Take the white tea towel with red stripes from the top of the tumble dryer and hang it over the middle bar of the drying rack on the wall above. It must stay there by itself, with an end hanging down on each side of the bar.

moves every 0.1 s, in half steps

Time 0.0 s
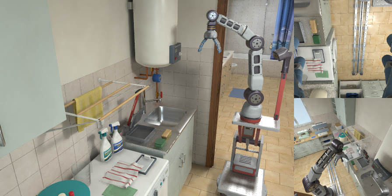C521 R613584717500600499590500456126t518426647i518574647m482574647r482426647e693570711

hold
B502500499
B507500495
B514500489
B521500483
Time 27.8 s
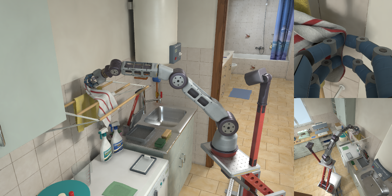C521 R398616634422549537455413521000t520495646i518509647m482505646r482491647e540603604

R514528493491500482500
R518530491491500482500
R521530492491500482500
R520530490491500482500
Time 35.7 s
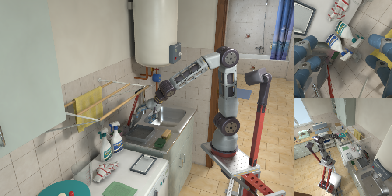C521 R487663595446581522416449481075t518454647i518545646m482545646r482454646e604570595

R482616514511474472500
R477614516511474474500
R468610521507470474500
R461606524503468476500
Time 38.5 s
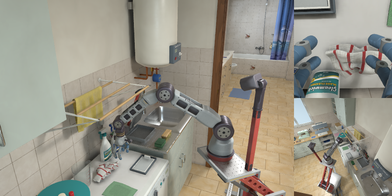C521 R445743619500600500456500410075t518454647i518545646m482545646r482454646e521626608

Re498498492
Re500500491
Re501502493
Re501504493
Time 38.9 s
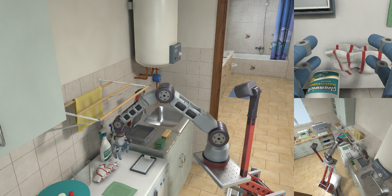C521 R445743619500600500456500410075t518454647i518545646m482545646r482454646e521626607

Re504506494
Re504508494
R500502500e502508495
Re503506496
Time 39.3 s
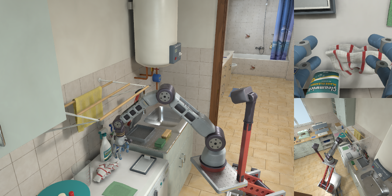C521 R445743619500600500456500410075t518454647i518545646m482545646r482454646e522627605

R497502499
R497502499
hold
hold
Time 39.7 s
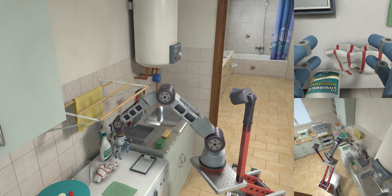C521 R445743619500600500456500410075t518454647i518545646m482545646r482454646e522628605

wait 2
R497502499500502500500t500498500i500503500m500503500r500498500
R495506498500508500500t500494500i500506500m500506500r500494500
R490512498500516500500t500491500i500509500m500509500r500491500
R486516498500524500500t500489500i500511500m500511500r500489500
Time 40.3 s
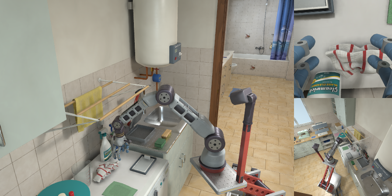C521 R444744619500600500451500413085t518449647i518550647m482550647r482449646e521629605

R481520498500530500500t500489500i500512500m500512500r500489500
R477522498500536500500t500489500i500512500m500512500r500489500
R475522499501538502500t500489500i500512500m500512500r500488500
R476522497501540502500t500491500i500511500m500511500r500488500
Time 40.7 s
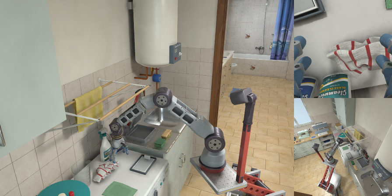C521 R440749619500600500432500427114t518435647i518565647m482565647r482435647e517634605

R476522497500540500500t500493500i500509500m500509500r500491500
R477522498500540500500t500494500r500495500
R475522499500538500500
R477522498501538502500
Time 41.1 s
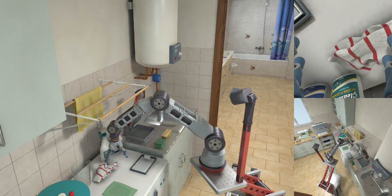C521 R435753618501600500414500449126t518426647i518574647m482574647r482426646e513639605

R474524497501538502500
R477522498500540500500
R474522497500540500500
R476522497500538500500
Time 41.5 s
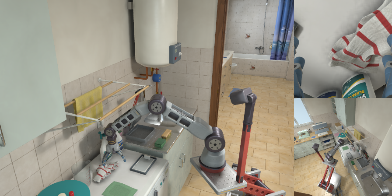C521 R430758618501600500403501475126t518426647i518574647m482574647r482426647e509645605

R476522497501538502500
R477522498501540502500
R477522498501540502500
R477522498500538500500
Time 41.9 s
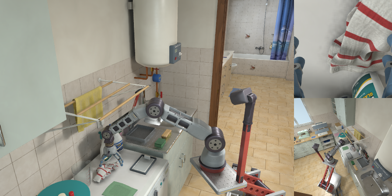C521 R425762617500600500400500503126t518426647i518574647m482574647r482426647e505651605

R479520497500538500500
R481520498500538500500
R483522497501538502500
R484522499501538502500
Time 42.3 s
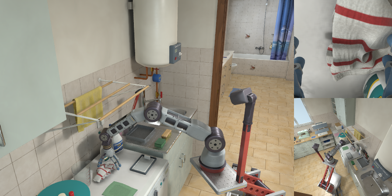C521 R421766617500600500405500530126t518426647i518574647m482574647r482426647e502657605

R481526498500532500500
R476542501500518500500
R473556500
R480556501
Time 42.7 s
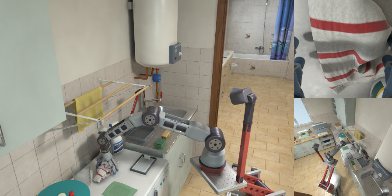C521 R416774617501600500410500544126t518426647i518574647m482574647r482426647e498667605

R486548503
R492546502t500502500
R494544501t501505501m500496501
R500534500t501509503i500498501m500494502r500507503
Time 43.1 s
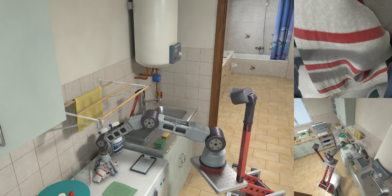C521 R414777617499600501410498543126t518418643i518577645m482579644r482419643e497671605

R502522499t501512504i500497501m500492503r500510504
R504514498t501514506i500496502m500492504r500512506
R504510498t501514506i500495502m500491504r500513506
R502508499t501513505m500490504r500512505
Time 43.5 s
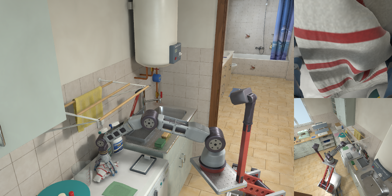C521 R414777617500600500410500543126t519423645i518577645m482578645r482423646e497671605

R500508500t500512504i500494502m500490504r500511504
Ri500495502m500491504r500509503
R503508501t500508503m500492503
Rm500492503
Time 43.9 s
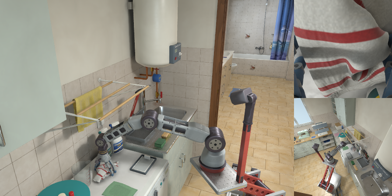C521 R414776617500600500410500543126t519429648i518573647m482574647r482429648e497671605

Rt500505502i500497501r500504501
Rt500504502i500498501r500502501
Rt499503501m500494502r500501500
Rt499502499i500498500m500496500r500501499
R502508499i500497500
R503506501t500503499i500497499r500502499
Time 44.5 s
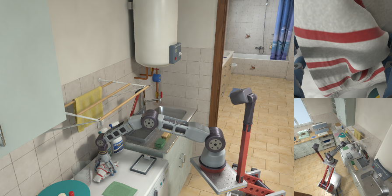C521 R414776617500600500410500544126t518429647i518572647m482572646r482430647e497671605

R503504501t500505500i500496500m500494501r500504500
Ri500495500m500494500r500504500
Rt500504500i500495500r500505500
R500502500t500504500i500495500m500494500r500505500
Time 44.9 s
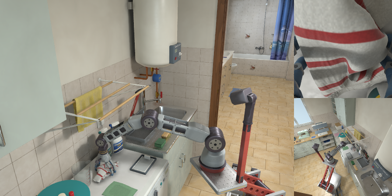C521 R414776617500600501410500544119t518432646i518567647m482568646r482433647e497671605

Ri500495500m500493501r500505500
R500504500t500503500i500494500m500493501r500505500
Rt500503500i500495500m500493501r500505500
Rt500503500i500494500r500506500
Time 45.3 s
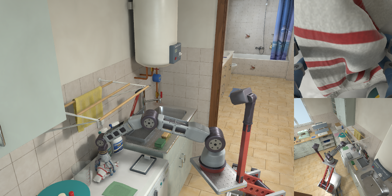C521 R414776617500600501410500544110t518436646i518562646m482564646r482438646e497671605

Rt500503500i500494500m500493500r500506500
R503504501t500504500i500494500r500506500
Ri500494501m500493501r500506501
Rt500504501i500493501m500493501r500507501
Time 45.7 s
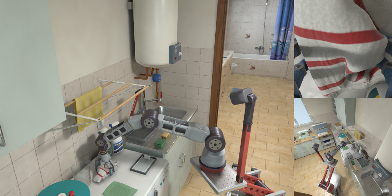C521 R414776617500600501410500544101t518440646i518557646m482559646r482442646e497671605

Rm500492501r500507501
R502504499t500504500i500494500
R502504499i500495500m500494500r500506500
Rt500504499i500495500m500494500r500505500
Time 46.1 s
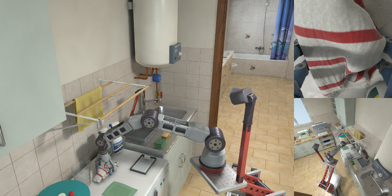C521 R414776617500600501410500544091t518445647i518552646m482554646r482447646e497670605

Rt500503500i500494500m500494500r500505500
Rt500504500m500493500r500506500
Rt500504500i500494500m500493500
R503502501t500504500i500494500m500493501r500506500
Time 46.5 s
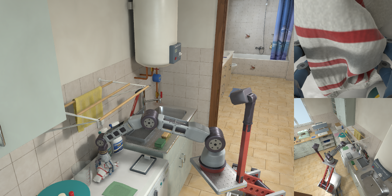C521 R414776617500600501410500544083t518449646i518548646m482548646r482451646e497670605

Rt500504500i500494500m500493501r500506500
R503504501i500494501m500494501r500506501
Rt500504500i500495500m500494500r500506500
R502504499t500504500i500495500r500505500
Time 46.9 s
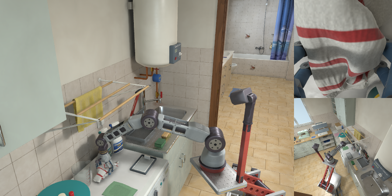C521 R414776617500600501410499544073t518453646i518542647m482543646r482457647e497670605

Rt500504500i500495500m500495500r500505500
Rt500505500i500495500m500495500r500505500
Rt500505500i500495500m500495500r500505500
Rt500505500i500495500m500495500r500505500
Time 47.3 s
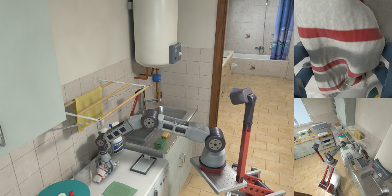C521 R414776617500600501410499544063t518458646i518538646m482539646r482462646e497670605

Rt500505500i500495500m500495500r500505500
Rt500505500i500495500r500505500
Rt500505500i500495500m500495500r500505500
Rt500505500i500495500m500496501r500505500
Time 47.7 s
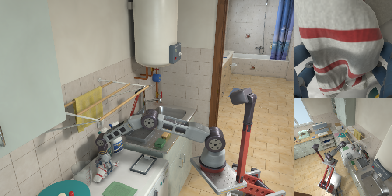C521 R414776617500600501410499544054t518464646i518534646m482534646r482467646e497670605

Rt500505500i500495500m500496501r500505500
Rt500505500m500496500r500505500
Rt500505500i500495500m500496500r500505500
Rt500505500i500495500m500496500r500505500
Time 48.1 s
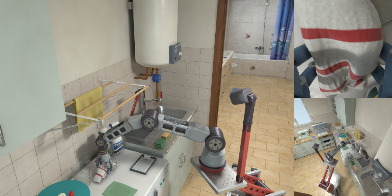C521 R414776617500600501410499544044t518470646i518530646m482531646r482472646e497670605

Rt500505500m500496500r500505500
Rt500505500i500495500m500496500r500505500
Rt500505500i500495500r500505500
Rt500505500m500496501r500505500
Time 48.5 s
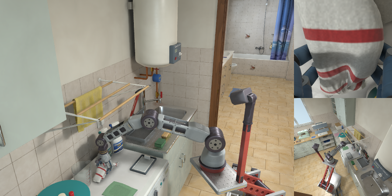C521 R414776617500600501410500544034t518475646i518526646m482527646r482477646e497670605

Rt500505500i500495500m500496501r500505500
Rt500505500r500505500
Rt500505500i500496500m500496500r500505500
Rt500505500i500495500m500496500r500505500
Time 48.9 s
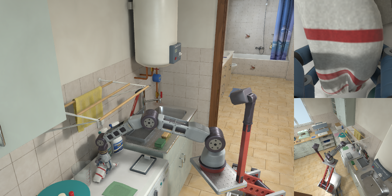C521 R414776617500600501410500544025t518481647i518521646m482523646r482483646e497670605

Rt500505500m500496500r500505500
Rt500505500i500495500m500496500r500505500
R501504502t500505500i500495500m500496501r500505500
Rt500505500i500495500r500505500
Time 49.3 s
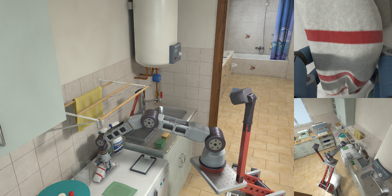C521 R414776617500600500410500544016t518486647i518518647m482519646r482487647e497670605

Rt500505500i500495500m500496500r500505500
Rt500505500i500494500m500495500r500506500
Rt500506500i500494500m500495500r500506500
R502504499t500506499i500494499m500495500r500507499
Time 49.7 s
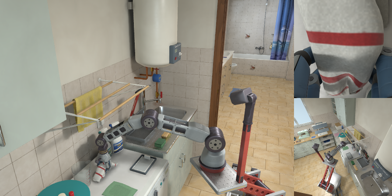C521 R413775617500600501410499544007t518491647i518514647m482515647r482492647e497670605

Rt500506499i500493499m500495500r500507499
Rt500506499i500493499m500495500r500506499
Rt500505500m500495500
Ri500496498m500497499r500504498
Rt500514492i500479489m500480490r500522488
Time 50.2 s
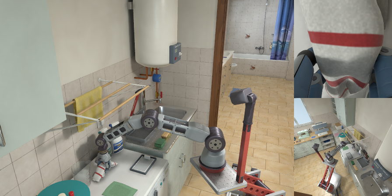C521 R413775617500600501410500544001t518495648i518512648m482513647r482495648e497670605

Rt500525484i500464478m500465479r500536475
R503504501t500530479i500455469m500458471r500543466
Ri500456470
Rr500542467
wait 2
R508490498
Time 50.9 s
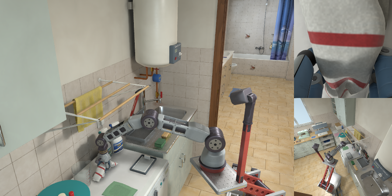C521 R414775617500600501410500544000t518496647i518512647m482512646r482496647e497670605

R513474495
R520450490
R527432486
R542420481500498500500
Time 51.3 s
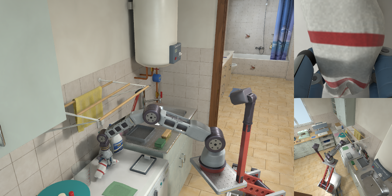C521 R419765615500600501410500543000t518496647i518512647m482512646r482496647e500661604

R554420477504494503500
R561430474508484507500
R564442472513474512500
R572446470515468512500
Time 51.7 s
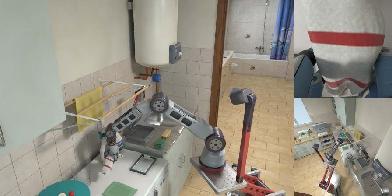C521 R431751610493600507405491531000t519497647i518512647m482512646r482497647e512639600

R580442468516466514500
R584440466516466514500
R587442467516468514500
R587442465516468514500
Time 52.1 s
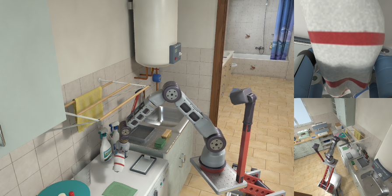C521 R448739603480597515403479506000t519497647i518512647m482512646r482497647e530619593

R586440466516468514500
R582440467518468513500
R579438471518468513500
R574432474516466514500
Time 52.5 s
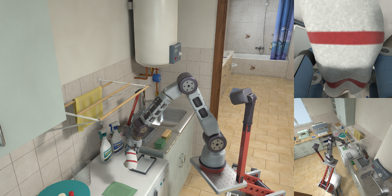C521 R464727597465592521407469481000t519497647i518512647m482512646r482497647e551605589

R566426475516466514500
R557422480520470512500
R550416484523472511500
R538408487527474509500
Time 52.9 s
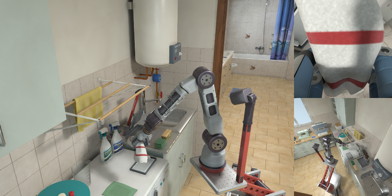C521 R476710593452585525417466457000t519497646i518512647m482512646r482497647e574597588

R531402491529476508500
R522398495530476507500
R518392500531476509500
R512388501531476509500
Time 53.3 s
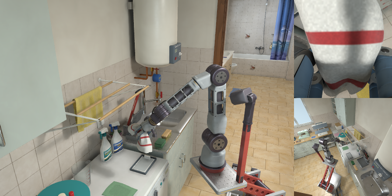C521 R480688593443575533428473436000t520497646i518512647m482512646r482497647e594595590

R508386503530478510500
R506388504529478508500
R507386505531476509500
R509386504531476509500
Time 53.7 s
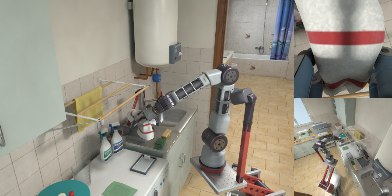C521 R481665594433564537441484421000t520497646i518512647m482512646r482497647e608595594

R508388503530478510500
R506398504527480509500
R506412504524482508500
R505432502519486506500
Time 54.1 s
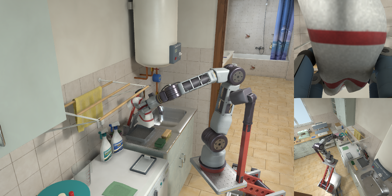C521 R483644594424553538454496411000t520497646i518512647m482512646r482497647e619597597

R503452501513490504500
R500474500507494501500
hold
hold
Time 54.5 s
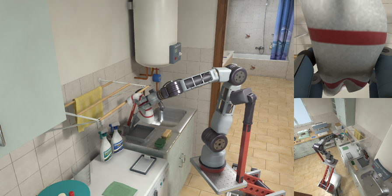C521 R483639594422551537457500410000t520497646i518512647m482512646r482497647e621597598

hold
hold
hold
hold
